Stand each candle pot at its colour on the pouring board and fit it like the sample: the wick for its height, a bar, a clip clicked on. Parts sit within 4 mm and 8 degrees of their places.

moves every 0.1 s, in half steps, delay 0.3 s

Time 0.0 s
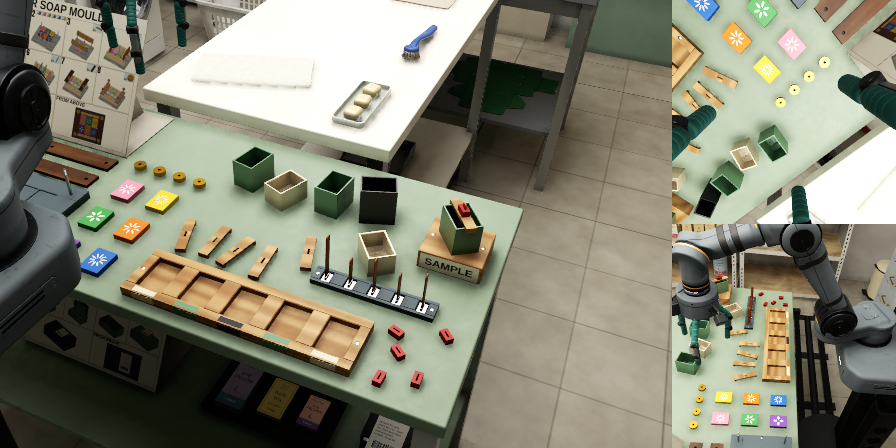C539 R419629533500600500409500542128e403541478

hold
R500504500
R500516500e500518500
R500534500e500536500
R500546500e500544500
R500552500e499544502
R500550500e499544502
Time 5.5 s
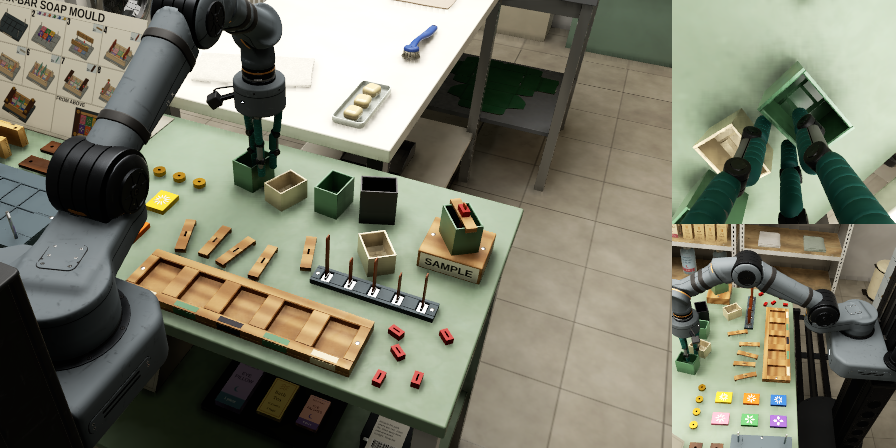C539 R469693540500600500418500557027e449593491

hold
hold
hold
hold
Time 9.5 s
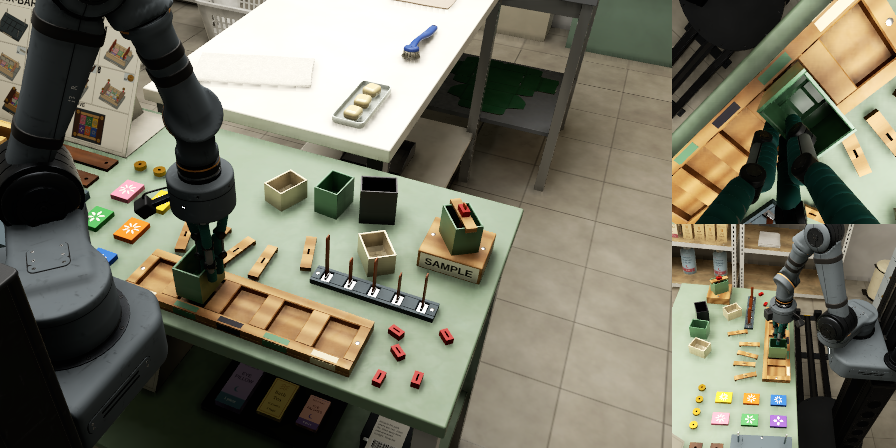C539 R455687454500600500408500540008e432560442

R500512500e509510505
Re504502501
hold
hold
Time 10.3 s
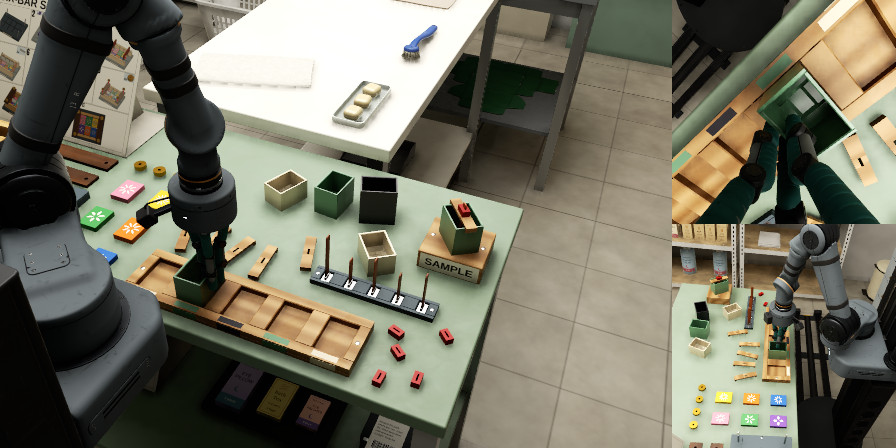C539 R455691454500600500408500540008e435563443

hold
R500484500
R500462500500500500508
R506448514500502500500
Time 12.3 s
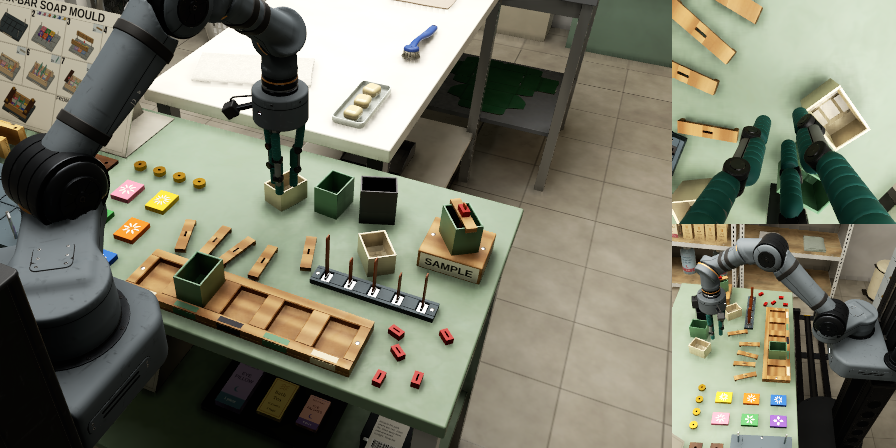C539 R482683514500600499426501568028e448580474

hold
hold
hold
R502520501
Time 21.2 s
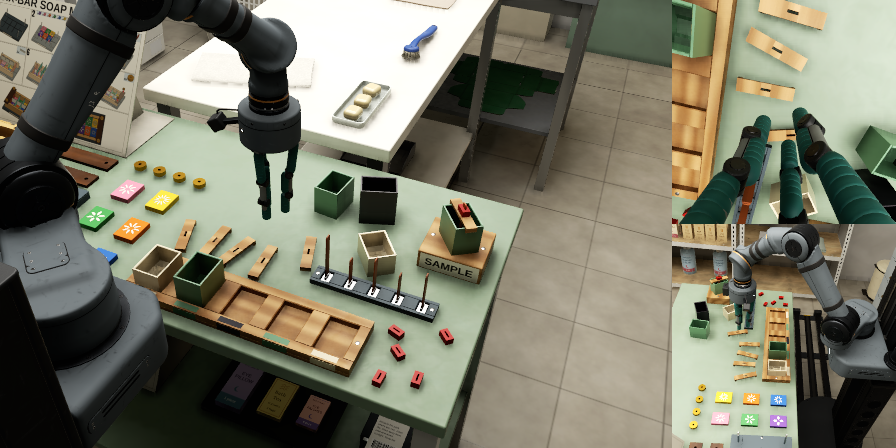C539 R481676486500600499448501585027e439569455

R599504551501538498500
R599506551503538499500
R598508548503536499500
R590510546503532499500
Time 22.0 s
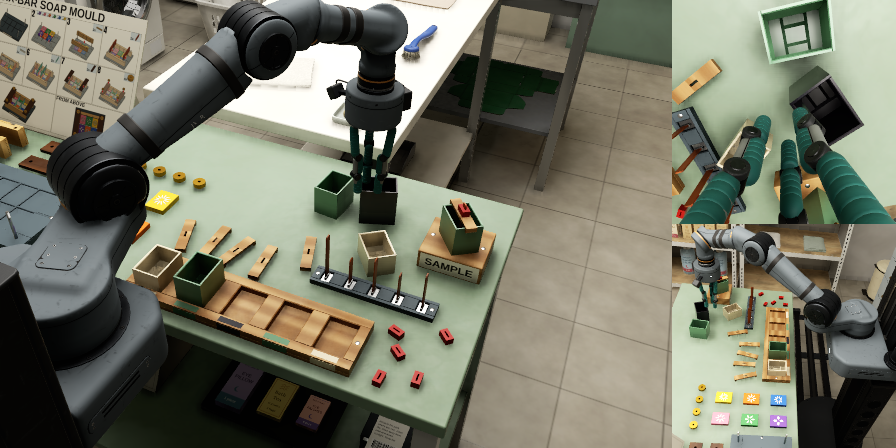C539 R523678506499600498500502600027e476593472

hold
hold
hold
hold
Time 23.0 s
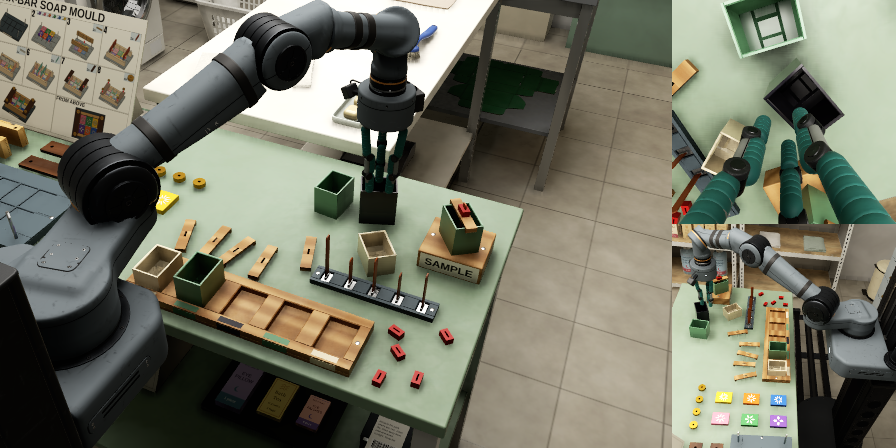C539 R527679509500600499505501600027e481598473

R497538501
R499544502
R501538503
R500522500
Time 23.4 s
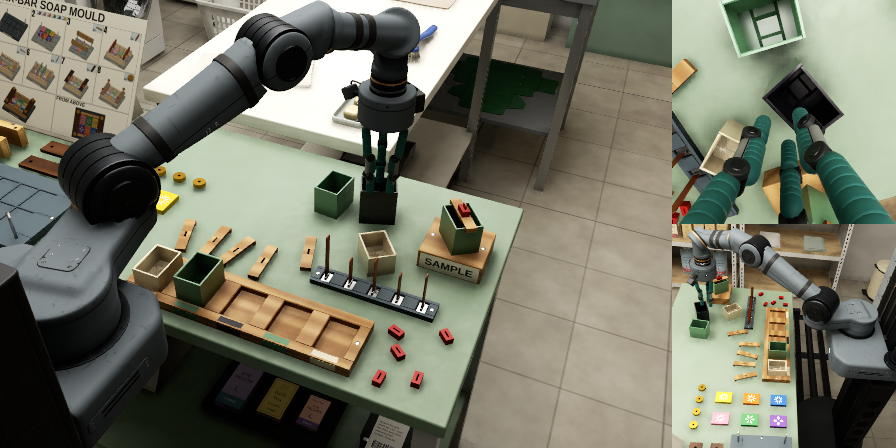C539 R527681508500600499505501600028e481598473

R500506500
hold
R500498500500502500473
R500500500
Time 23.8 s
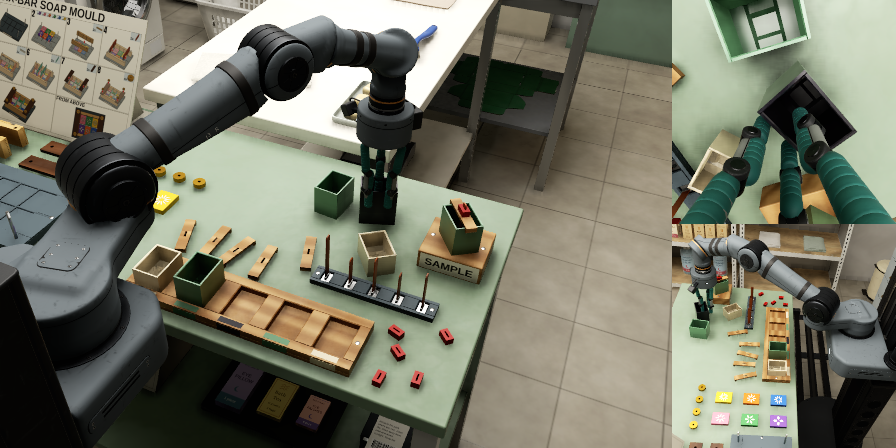C539 R527689509500600499505501600027e482602474

hold
hold
hold
hold
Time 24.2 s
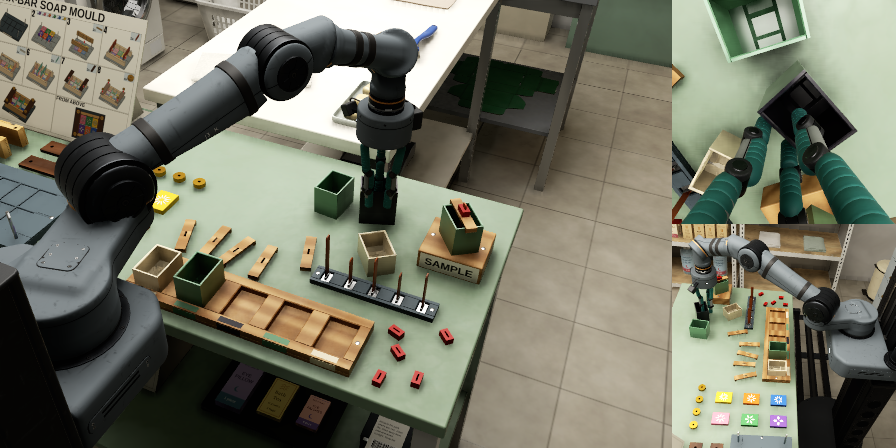C539 R527689509500600499506501600022e482602474

hold
hold
R500496500
R500476500
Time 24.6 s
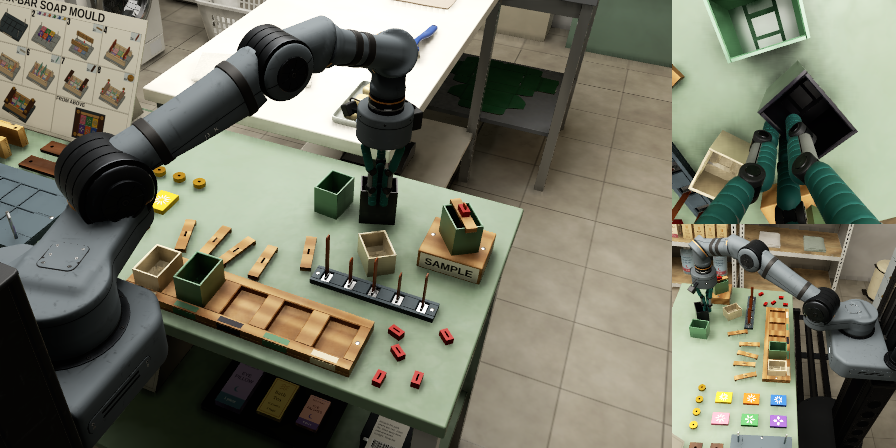C539 R527689509500600499506501600009e482602474

R500448500
R499418496500498500500
R494404492502496501500
R477426474502486501500
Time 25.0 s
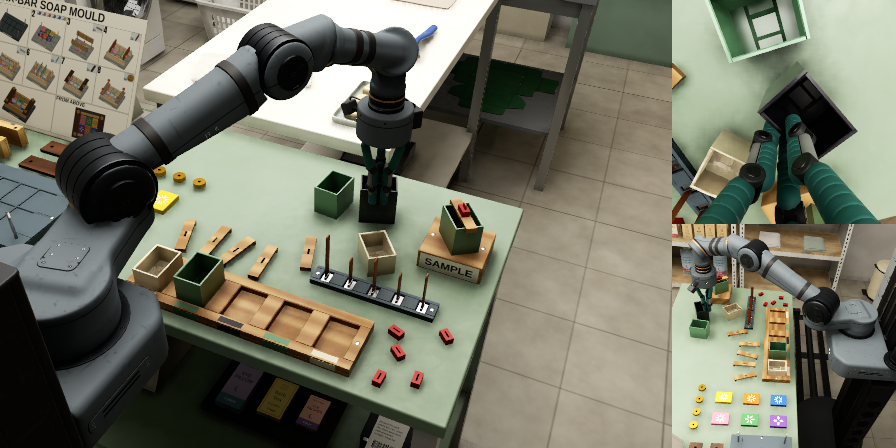C539 R527687509500600499506501600009e482601474

R459462451500474500500e449446471
R446484439498466499500e437450467
R442494433498462499500e438450463
R442500431498462499500e441452462
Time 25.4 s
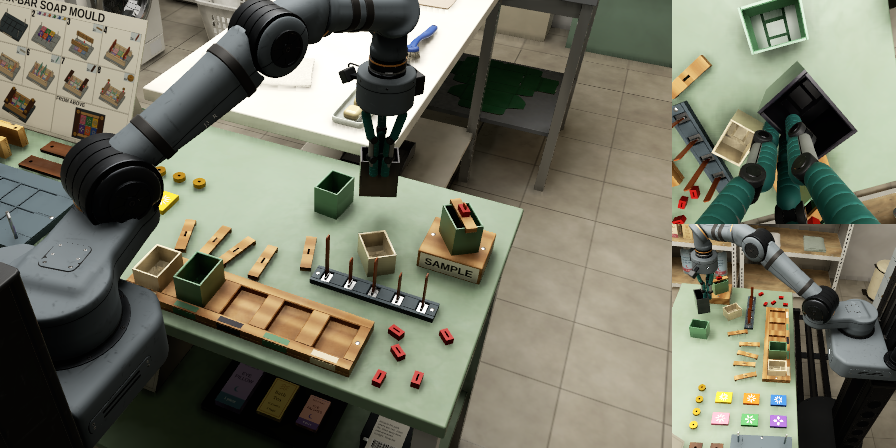C539 R524669505500600500498500600009e475587468

R445502430497464501500e446454459
R442502431497464501500
R442504431497462501500
R442504431497462501500
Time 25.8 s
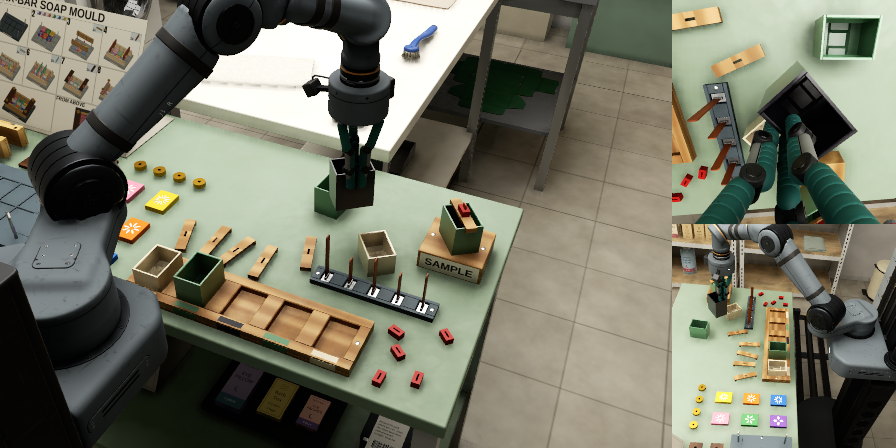C539 R513667492501600500473500596009e464578461

R442504431497462501500
R442506431499464502500
R442510431499464502500
R442512431497462501500
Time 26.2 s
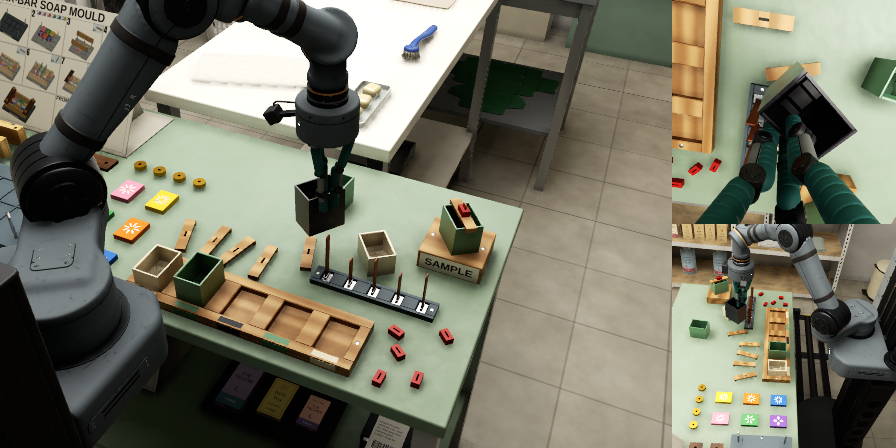C539 R501668477501600500447501585009e452569452

R442514431497462501500
R442518431497462501500
R446526434497464501500
R455534445497472501500
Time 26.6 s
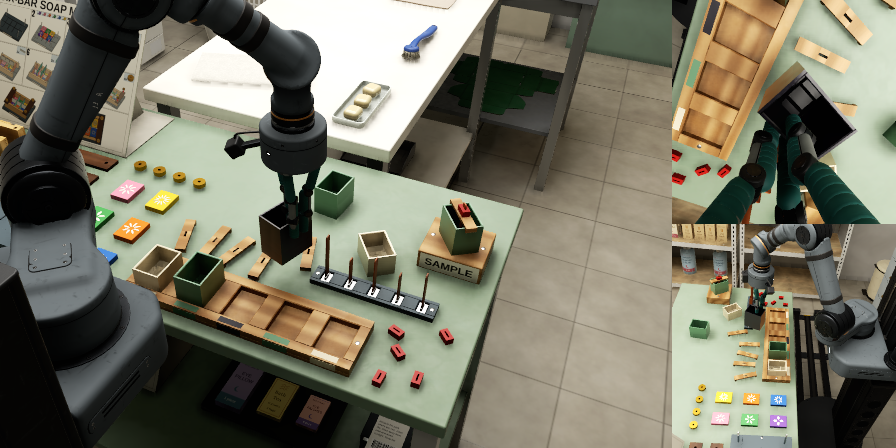C539 R486671460501600501423501563009e439562441

R468538462499480502500
R483530480
R496516494
R500504500
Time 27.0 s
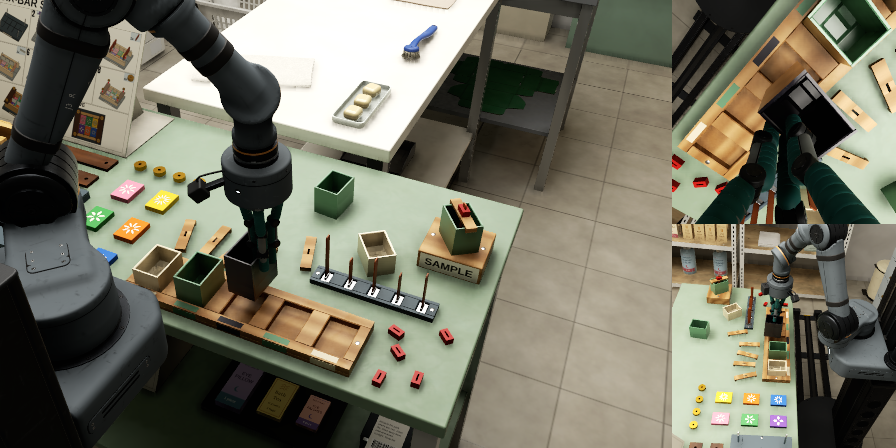C539 R476676448502600501410501544009e435560437

hold
R500500500500500500500
hold
R500500500
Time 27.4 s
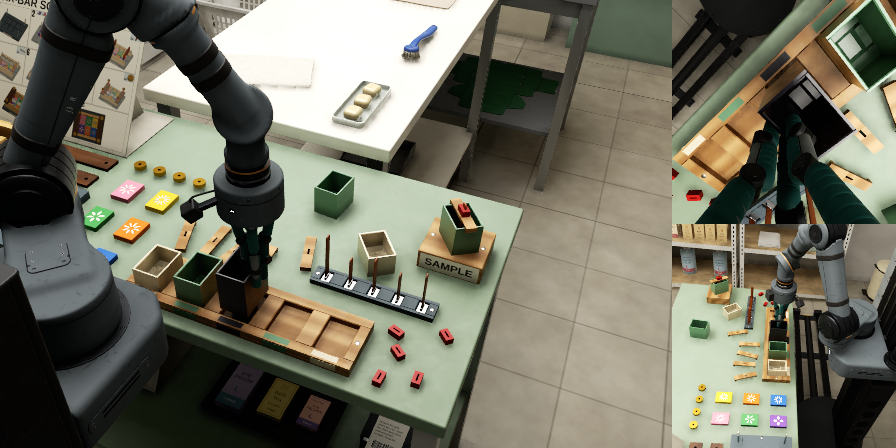C539 R474681445501600500408500540008e437561436

R501504498499500502500
R501512498
R501516498e507514498
R498516499e506510500
R496516499e510512501
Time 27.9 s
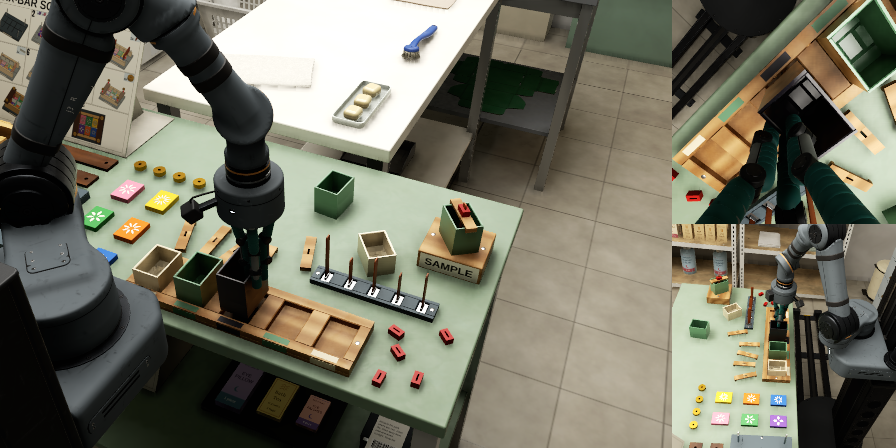C539 R474682445500600500408500540008e438562436

R500516500e508512501
R502508501e508504502
hold
R500500500
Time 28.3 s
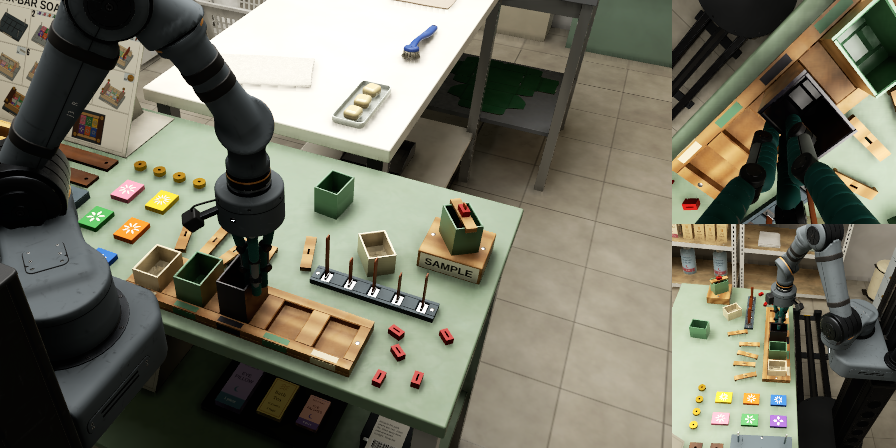C539 R474686445500600500408500540008e441565437

hold
R500502500500500500511
hold
hold
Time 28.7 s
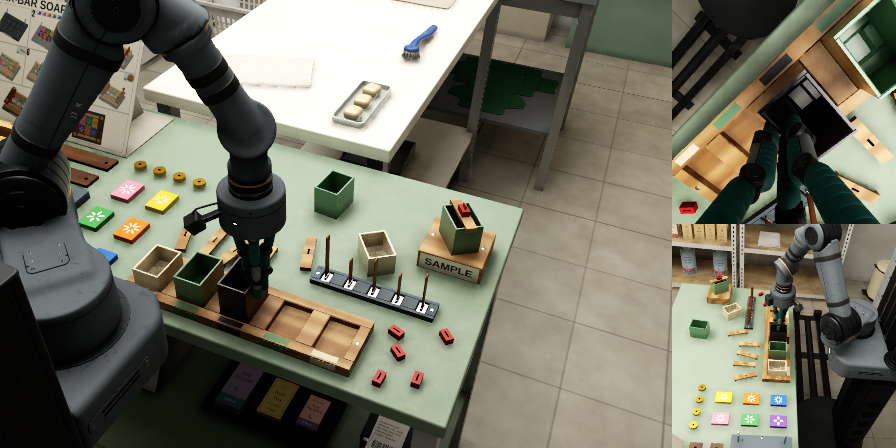C539 R474687445500600500408500540008e441565437

hold
R500496500
R500476500
R503454505500500500507
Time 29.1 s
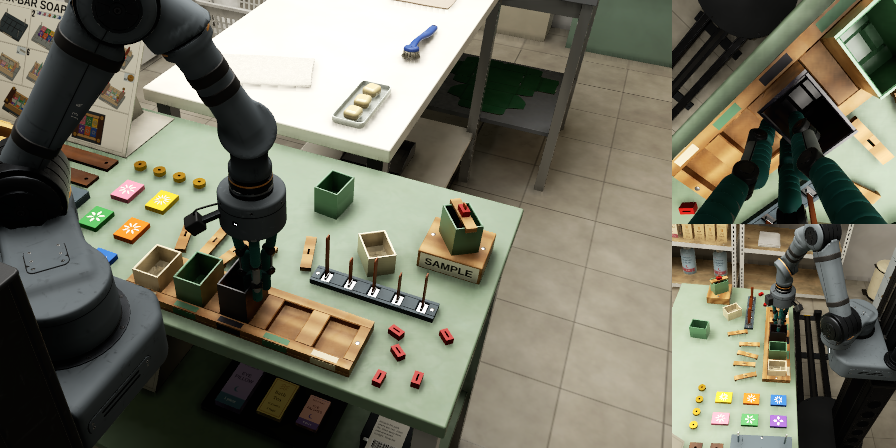C539 R474687445500600500408500540020e441565437

R517448533
R532454565500502500500
R544472586
R547490595499504502500
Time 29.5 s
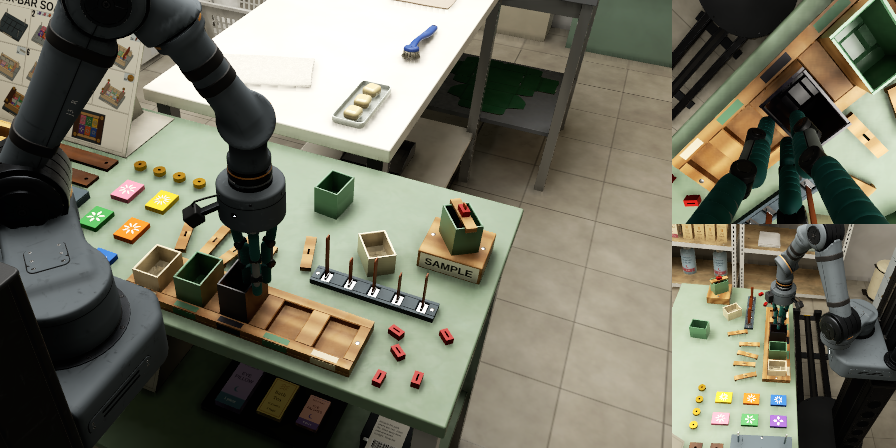C539 R475682445500600500408500540020e438562436

R548498598502504501500
R550502598503504499500
R548504598503504499500
R548504598502504501500
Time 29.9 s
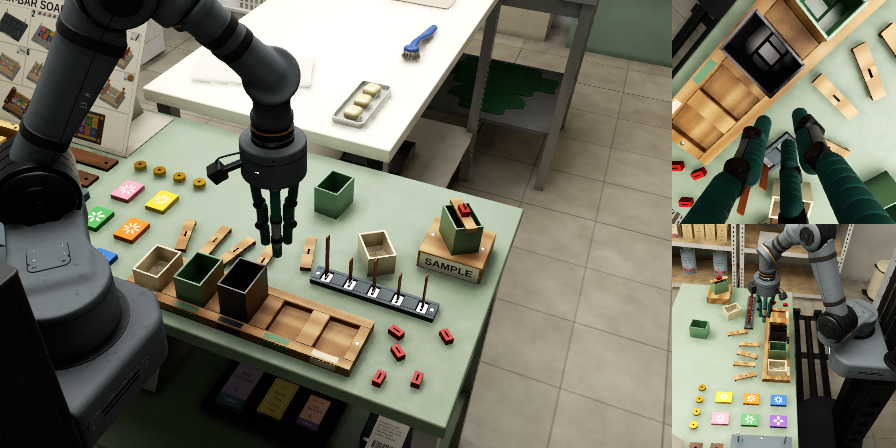C539 R483675462500600499409500542027e441564444

R548506598502504501500
R548508598503504499500
R548510598e542552553
R549512596504504499500e548560553
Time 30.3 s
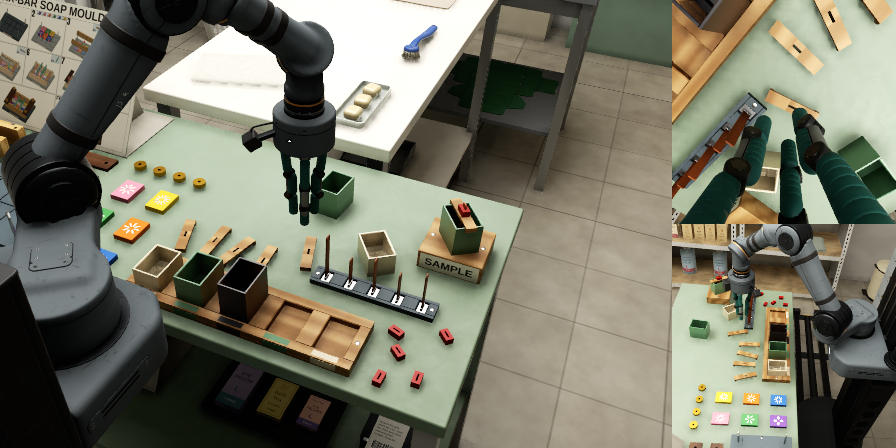C539 R494675483499600498411500545027e451571457

R547520595
R546526591503504499500
R535532568
R521532540
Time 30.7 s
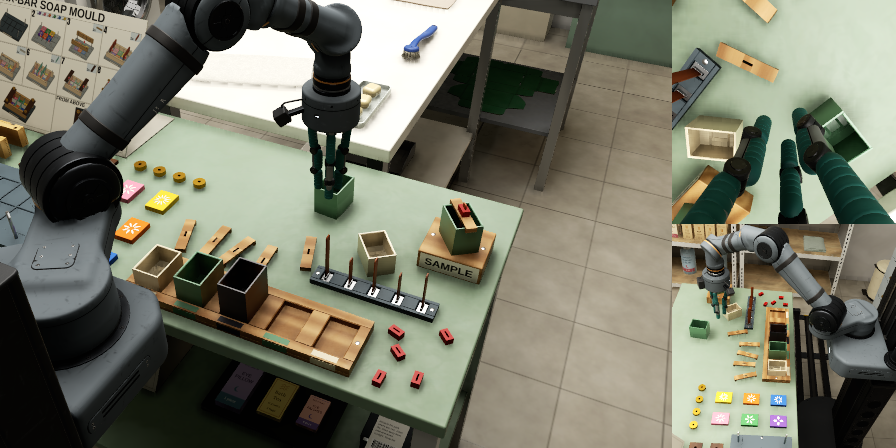C539 R504677504499600498412500547027e462583470

R508520520
hold
hold
hold
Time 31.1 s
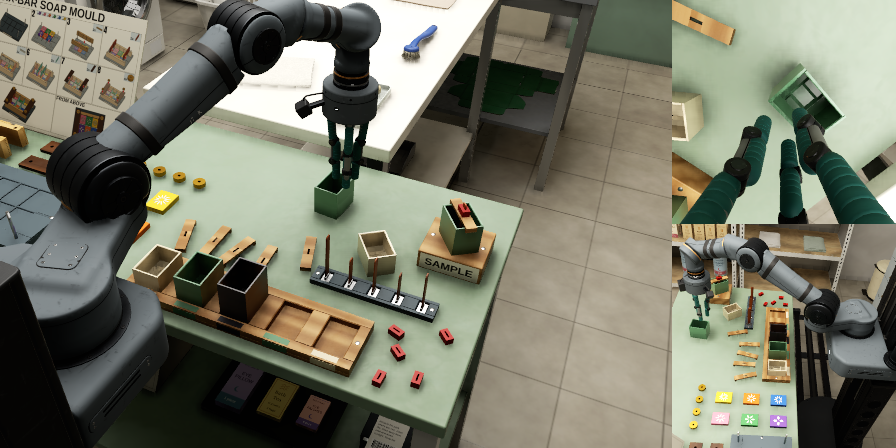C539 R512683519499600498413500549027e472596479

R502508501
R502518501501500498500
R502526501
R500530500
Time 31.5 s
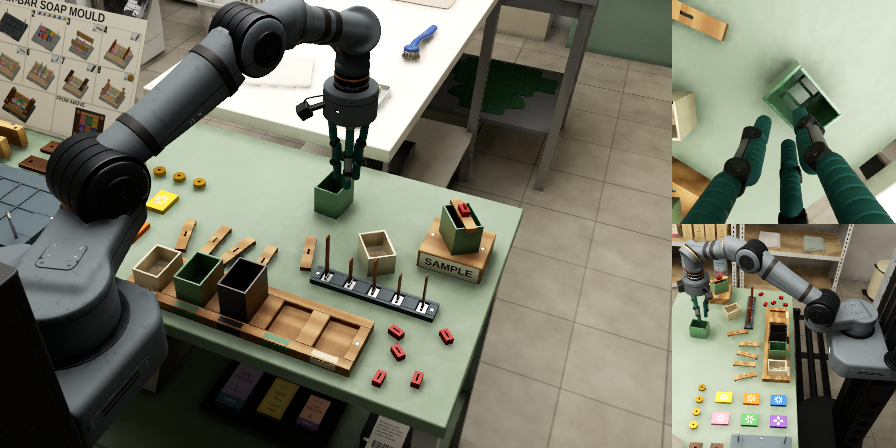C539 R512684520500600500413500549027e472596479

R500532500
R500530500
R500518500
hold
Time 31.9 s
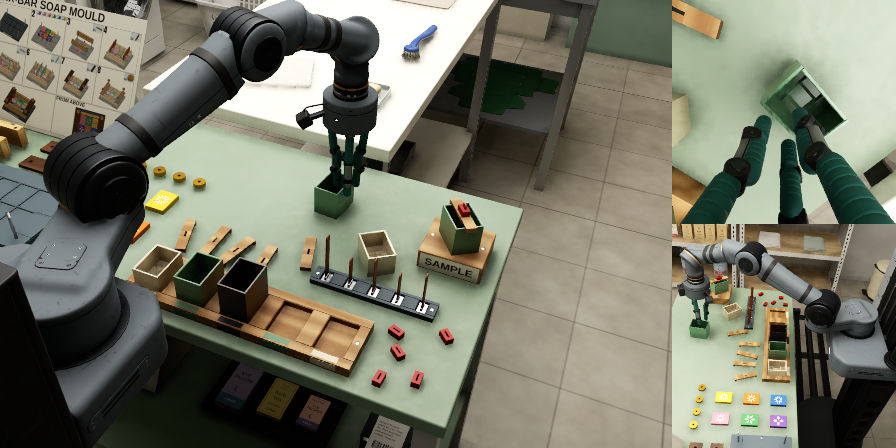C539 R512689520501600500413501549027e472599480

hold
R500500500502500501473
hold
R500500500500500500500
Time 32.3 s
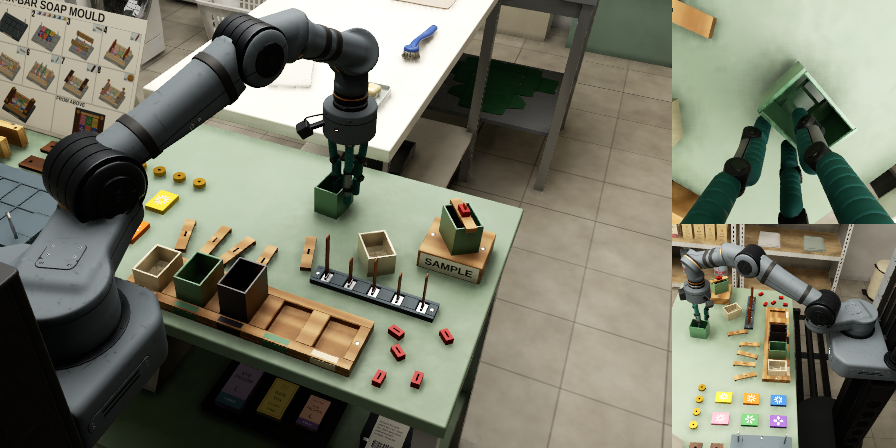C539 R512693520501600500413501549027e472601480

hold
hold
hold
hold
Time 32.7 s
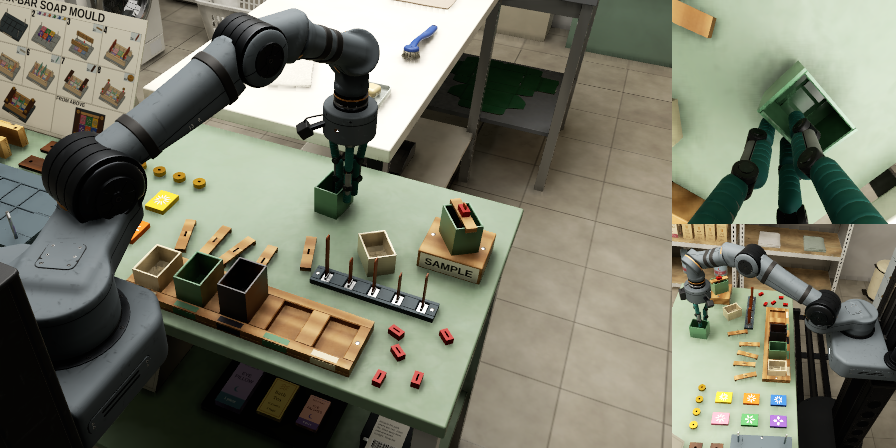C539 R512693520500600500413500549010e472601480

hold
R500496500
R501478498
R499452496
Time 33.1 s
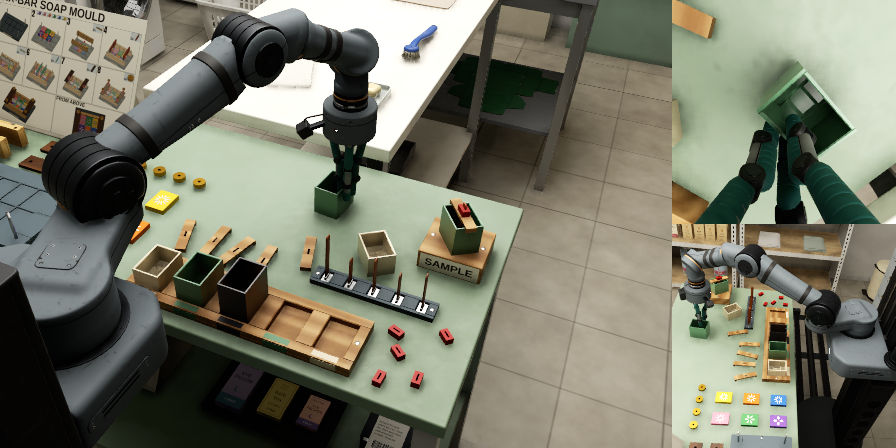C539 R512693520500600500413500549009e472601480

R496428480
R491414463
R485418443499498502500
R482432425497496501500e467438452
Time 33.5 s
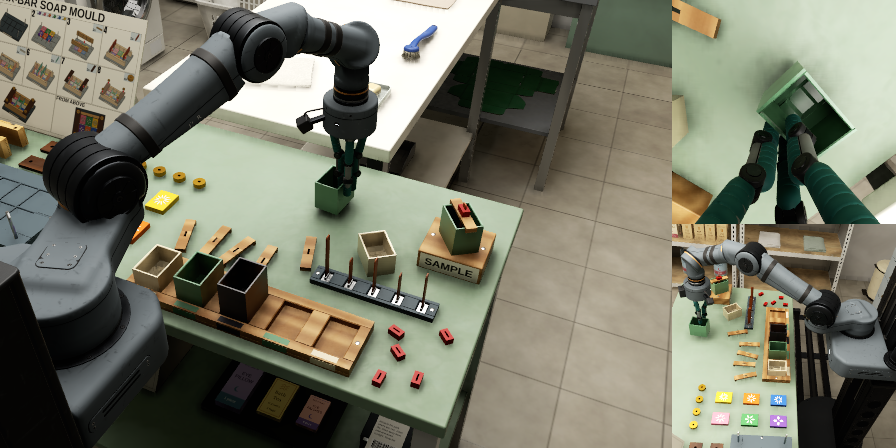C539 R512688519501600500413500549009e471597479

R482446414
R480458407497498501500
R479468403497496501500
R478476398497496501500
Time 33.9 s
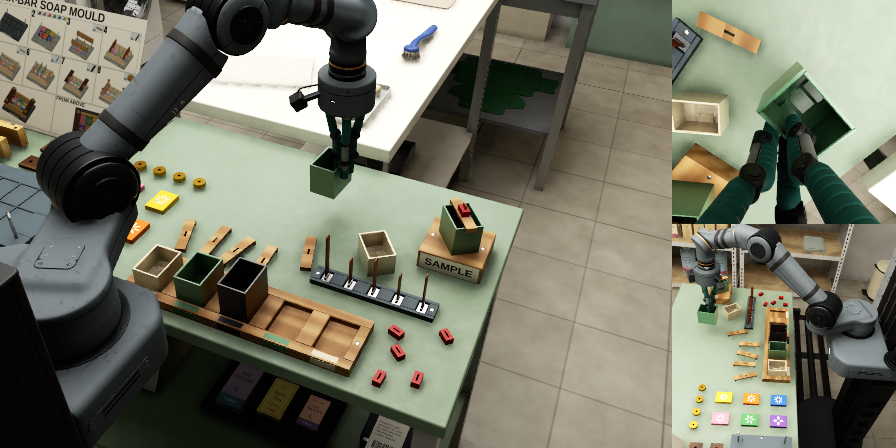C539 R509670505501600501412501547008e463579467

R478482398497496501500
R478486400
R478490398497498503500
R479494396497496503500
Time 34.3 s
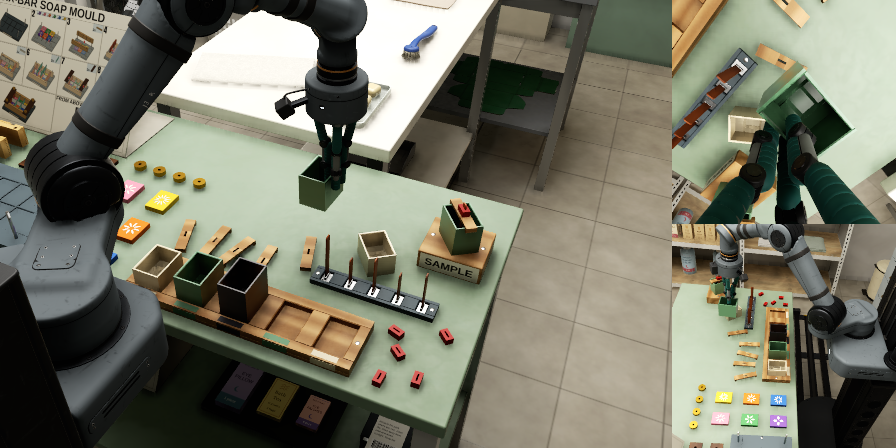C539 R505663484502600501411501545008e455568453

R479500396499496502500
R478508398499496502500
R478524405
R480544412497498501500
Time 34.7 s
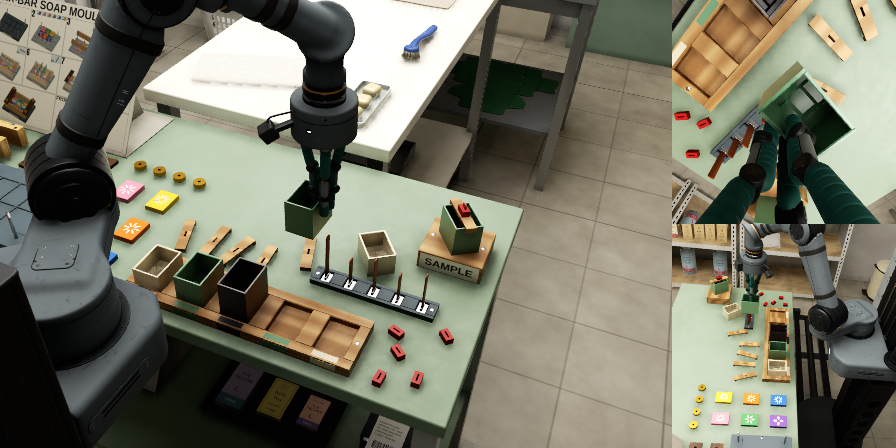C539 R500661464501600501410501543008e449563445

R486568432497498501500
R489582455e534530486
R495576475
R497558491
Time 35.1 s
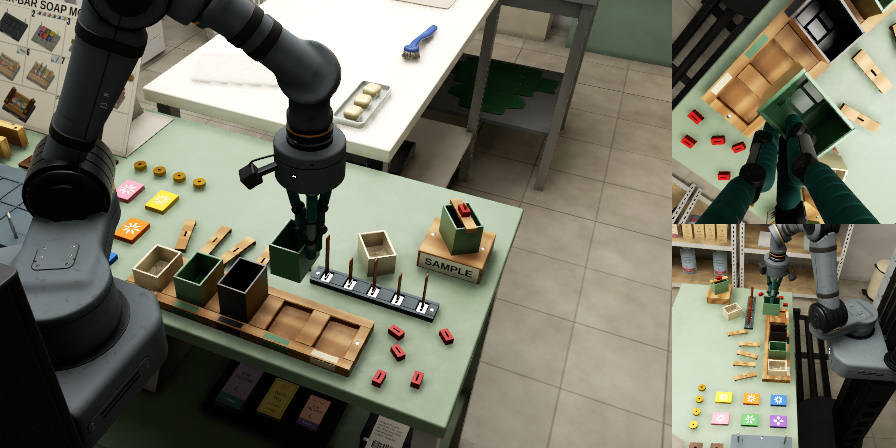C539 R495667443501600501409500541008e446560436

R499538497
R501518498
hold
hold
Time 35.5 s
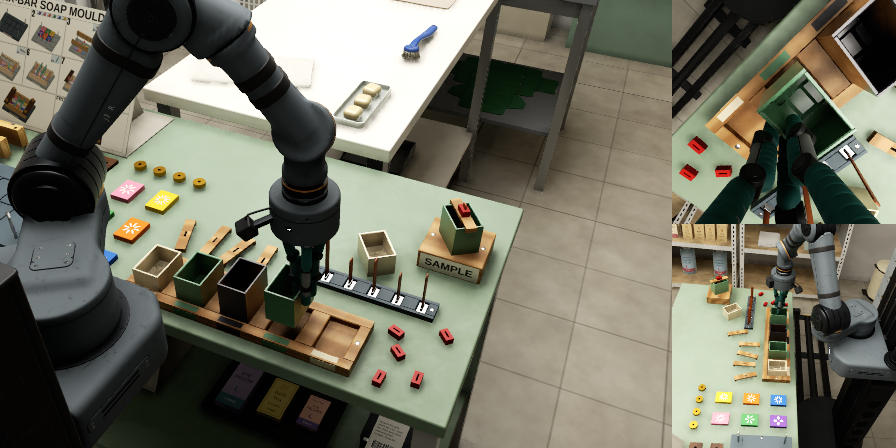C539 R494683437500600501408500540008e454566434

R499500502
hold
hold
hold
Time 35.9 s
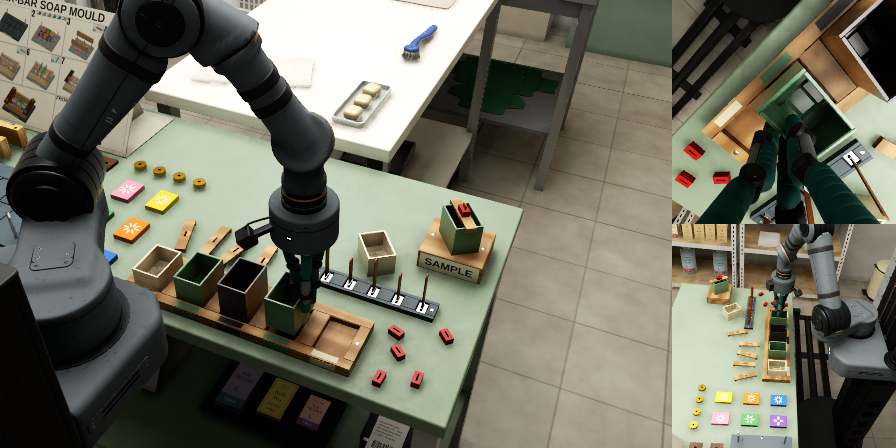C539 R494685437500600500408500540008e455567434

R498506499
R497512501
R499516502
R500516500
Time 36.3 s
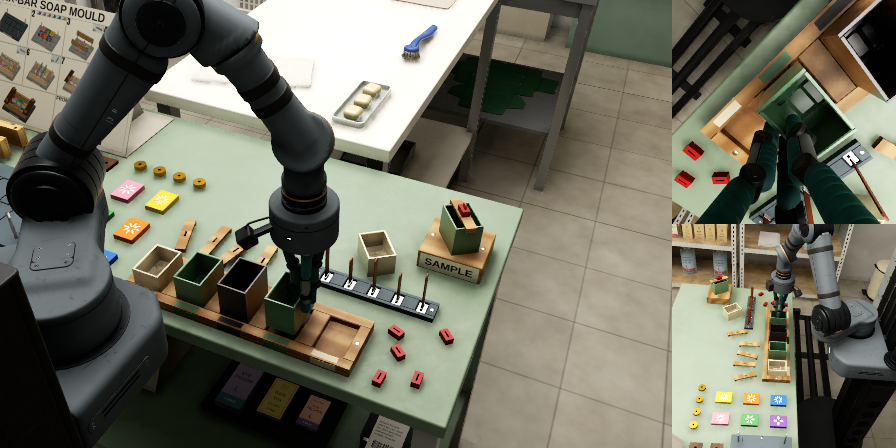C539 R494686437500600500408500540008e455567434

R500516500
R500516500
R500510500
hold
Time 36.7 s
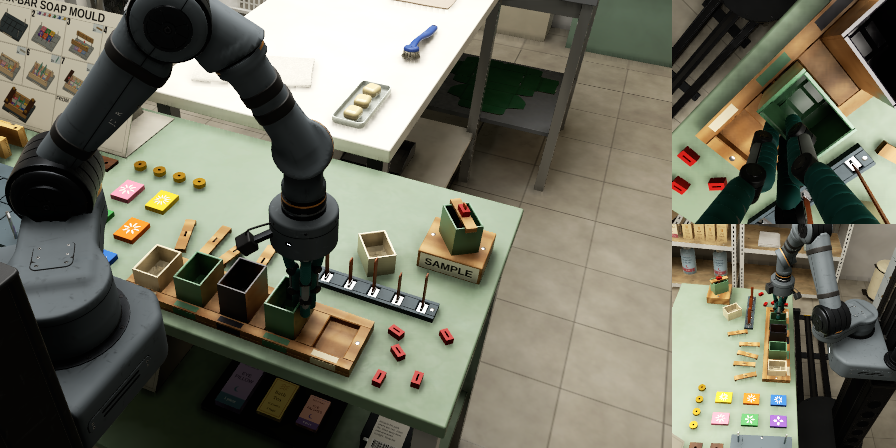C539 R494689437500600500408500540008e457569434

hold
R500500500
hold
hold
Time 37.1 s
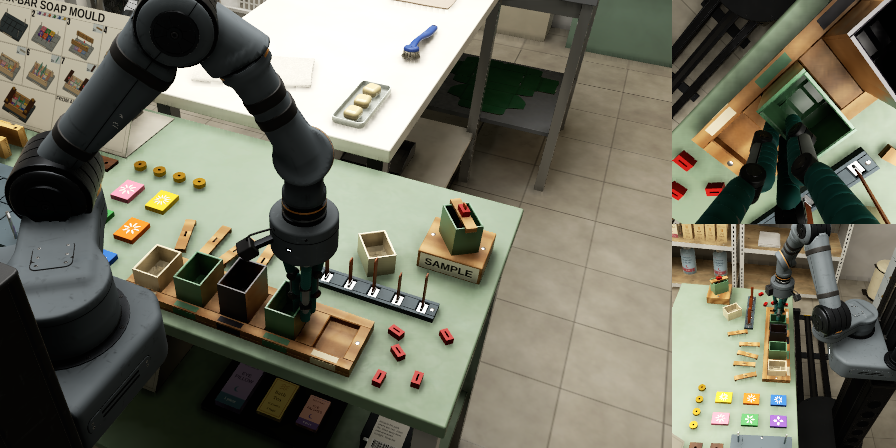C539 R494691437500600501408500540008e459570434

hold
R500500500500500500511
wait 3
R500490500
R500468500
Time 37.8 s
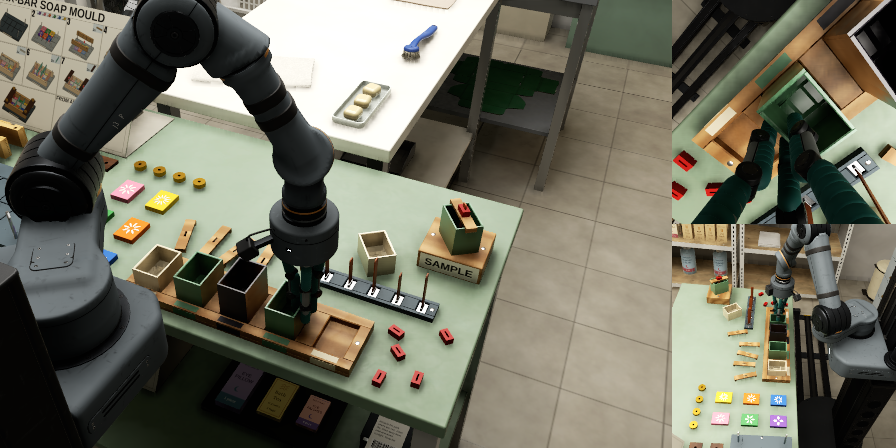C539 R494691437500600501408500540017e459570434

R509450511500494500508
R530446537500484500500
R552454561500476500500
R565472578500470500500
